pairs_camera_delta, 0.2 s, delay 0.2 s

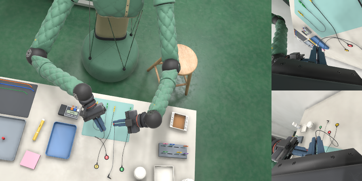R -164 189 1324, 43 87 25, -90 40 14, 5. L -103 170 1385, -90 14 41, 15 99 0, 5. Camera 1465, 15 -40 -90

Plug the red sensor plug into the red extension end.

R: position x=+10 y=+8 z=-13 rotation rx=+0.1 ry=+0.0 rz=-1.3 grip=-5 | L: position x=-6 y=+2 z=-12 rotation rx=+16.5 ry=-5.9 rz=-1.4 grip=-5
